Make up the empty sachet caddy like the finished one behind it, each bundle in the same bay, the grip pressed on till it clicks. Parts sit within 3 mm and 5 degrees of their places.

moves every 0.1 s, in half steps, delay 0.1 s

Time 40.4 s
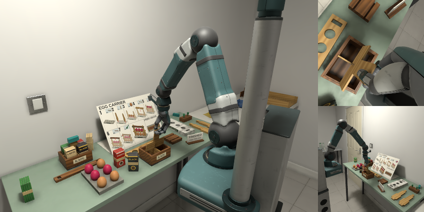C520 R497630501448580469568560542000t539556615i520545617m505543614e541510448

R500504500
R501502498
hold
hold
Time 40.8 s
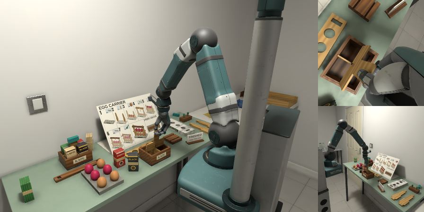C520 R497631501448580469568560542000t539556615i520545617m505543614e541510448

hold
R493504508
R489508515
R485510517500502500500
R485512517
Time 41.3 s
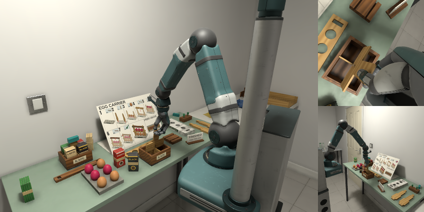C520 R497632502448580469568560542000t539556615i520544616m505543614e540511450

R487518513
R491526511
R494532506
R498538503
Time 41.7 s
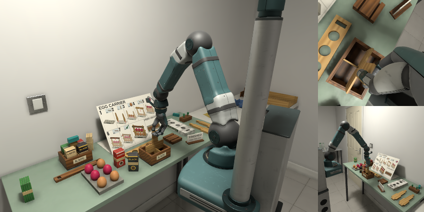C520 R494635505448580469568560541000t539556615i520544616m505543614e537514454

R499534502
R499526502
R500514500
R500506500
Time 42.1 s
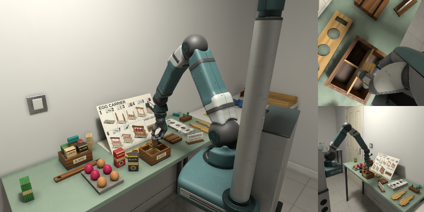C520 R494642505449580469568560541000t539556615i520544616m505543614e534517458

hold
R500502500500502500500
hold
hold
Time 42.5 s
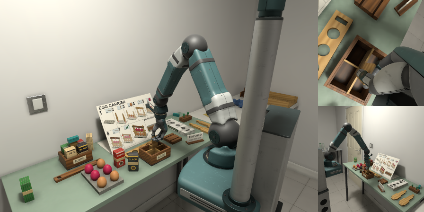C520 R494643505448580469568560541000t540555616i520544616m505543614e534517458

Rt505489505i500498501m500501502
Rt508480506
Rt509480505
R498500499t510481502
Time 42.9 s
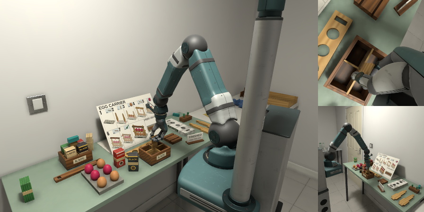C520 R494643505448580469569560541000t545542620i520542617m505544616e534517458

Rt509488499i500499500
Rt509495497
Rt509501495
Rt509503495i500499500
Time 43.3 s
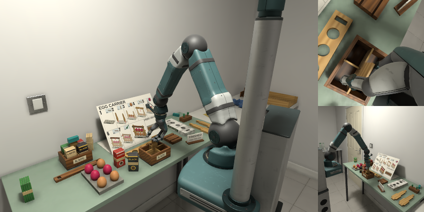C520 R494643505448580470569560541000t557529619i520542617m505544616e534517458

Rt508503496
Rt508502496i500499500
Rt508502496i500499500
Rt508502495
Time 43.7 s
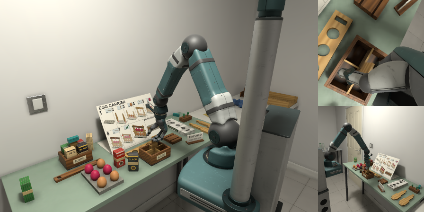C520 R494643505448580470569560541000t566532614i520541618m505544616e534517458

R500496500t514504489i500499500
R500476500t512504491
R499456497i500499500
R491456488500494500500i500499500
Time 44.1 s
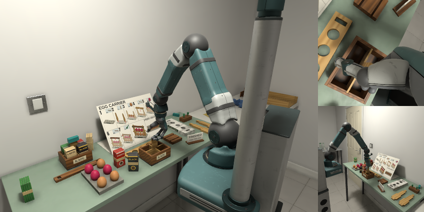C520 R494640505448580470569560541000t582537603i520540618m505544616e535516457

R478466473500488500500t498500502
R458482450500476500500t496499503
R439494427500466500500t495499504
R424496412500458500500t496499503
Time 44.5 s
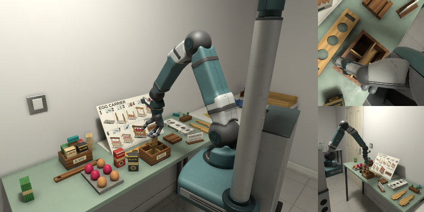C520 R488634497452580463563560550000t581537605i521540618m505544616e536512450

R418496403500454500500
R417498400500452500500
R415500399500452500500t499500500
R415500399500452500500
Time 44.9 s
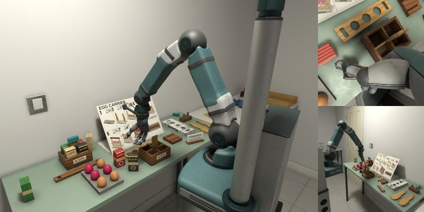C520 R471633475467580450542560568000t578536607i521540618m505544616e530512443

R415500399500454500500
R417498400500456500500
R421498405500458500500
R438500424500466500500
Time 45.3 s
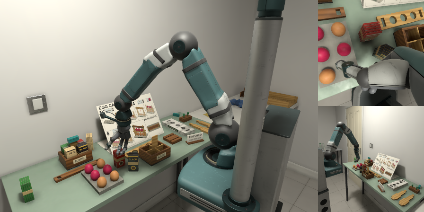C520 R454633453486580441518560578000t577536607i521540618m505544616e521514436

R455500446500476500500
R475498471
R492500490500496500500
hold
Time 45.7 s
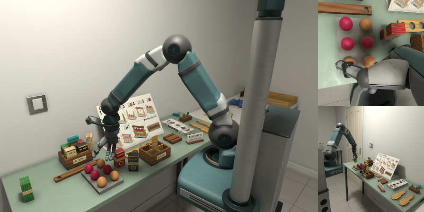C520 R446633443495580440506560580000t577536607i521540618m505544616e516516432

hold
B501500500
B508500496
B522500488
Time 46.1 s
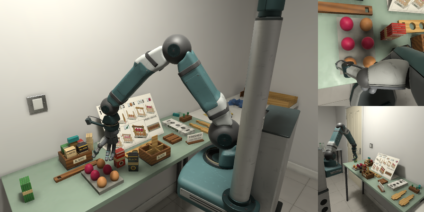C520 R446633443495580440506560580000t577536607i521540618m505544616e515516432

B537499480
R494504506500500500500 B549499474
R499502506 B555499472
B557498471
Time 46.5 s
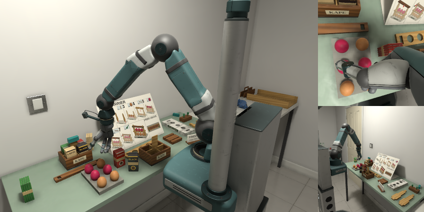C520 R435633462491580441511560579000t577536607i521540618m505544616e506516444

B553498471
B546499477
B534499484
R501498494 B518500491
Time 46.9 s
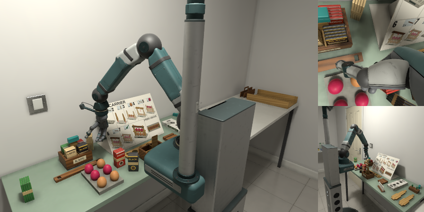C520 R423633487487580441517560578000t577536607i521540618m505544616e492516464

hold
hold
hold
hold
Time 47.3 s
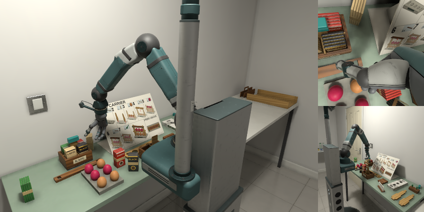C520 R422633489486580442517560578000t577536607i521540618m505544616e489516468

hold
hold
hold
hold
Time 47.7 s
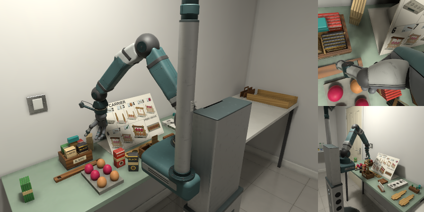C520 R422633489486580442517560578000t577536607i521540618m505544616e489516468

R480504483500492500500
R458508461500482500500
R434514438500472500500
R418518426500468500500
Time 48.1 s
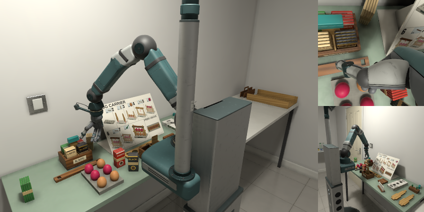C520 R416634484492580440511560579000t577536607i521540618m505544616e486518467

R410518420500466500500
R408518416500466500500
R407520413501466503500
R406520415501468503500
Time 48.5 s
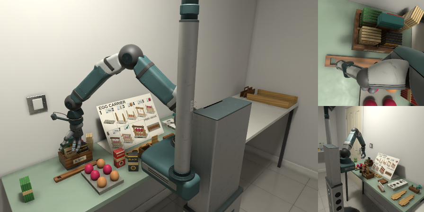C520 R400638468506580440493560579000t577536607i521540618m505544616e473526461

R408518416500468500500
R408518416500470500500
R410520417501472503500
R418518422501476503500
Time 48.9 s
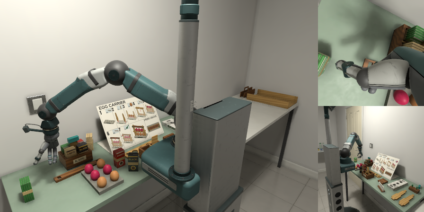C520 R379642448522580444472560575000t577536607i521540618m505544616e460541453

R434514438499482502500
R452510456499486502500
R474504478
hold
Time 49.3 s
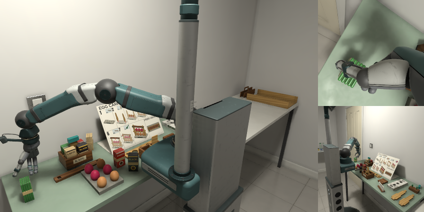C520 R366645435529580447462560570000t577536607i521540618m505544616e451557447

hold
R502500501500500500500
hold
R500502500t501500500
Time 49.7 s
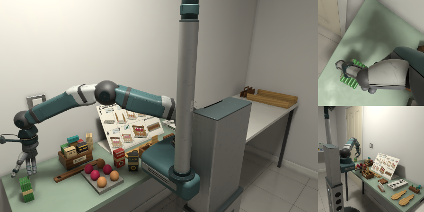C520 R366645435528580447462560570000t577536607i521540618m505544616e450559446

R503508499
R504518498
R503530499
R502538501
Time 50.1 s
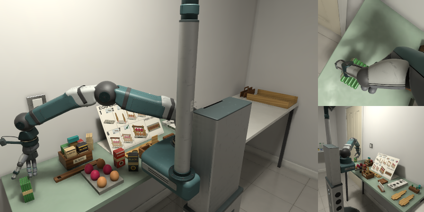C520 R366648435528580447462560570000t578536607i521540618m505544616e450559446

R500534500
R498526499
R498514499
hold
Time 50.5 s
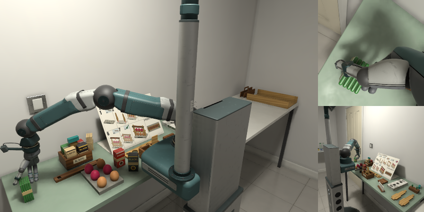C520 R366655435528580447462560570000t578536607i520540618m505544616e449563446

hold
hold
Rt490507504i501503501
hold
Rt490508504
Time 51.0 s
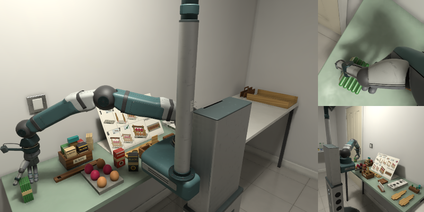C520 R366655435528580447462560570000t576537608i521540618m505544616e449564446

Rt490508503i500503501
R500502500t489508503
Rt489508503i500503501
hold
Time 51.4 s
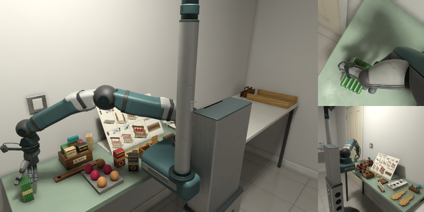C520 R366654435528580447462560570000t572539610i521542618m505544616e449563446

Rt492506503
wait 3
R502484501
R503460502
R506436506500498500500
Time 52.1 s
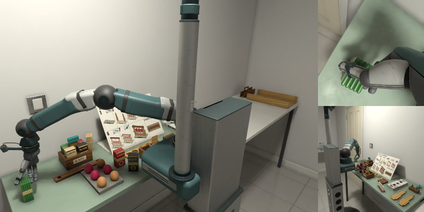C520 R366653435528580447462560570000t572541611i521545619m505544616e449563446

R518424513500492500500
R538418529500478500500
R562422548500466500500
R579436563500456500500
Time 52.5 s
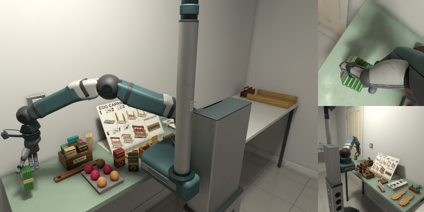C520 R370638438532580449456560567000t571541611i521546620m505544616e454551448

R591454570501450498500
R596474573501448498500
R598486574501446498500
R600494575501446498500
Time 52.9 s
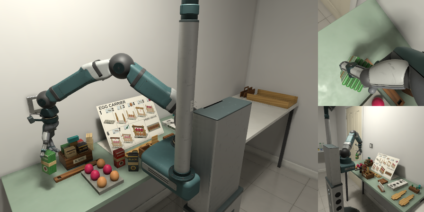C520 R390628453547580464436560548000t571542611i521546620m505544616e466532454

R603496574501448498500
R603494574501450498500
R604492572501450498500
R602490571499452497500
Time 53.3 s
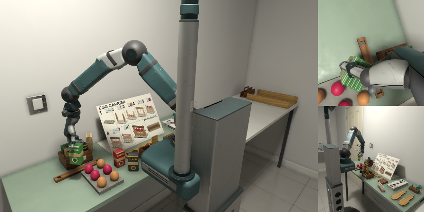C520 R409627468557580482423560524000t571542611i521546620m505544616e479521459

R601490573499452497500
R601492578500454500500
R601494578500456500500
R601496578499458497500
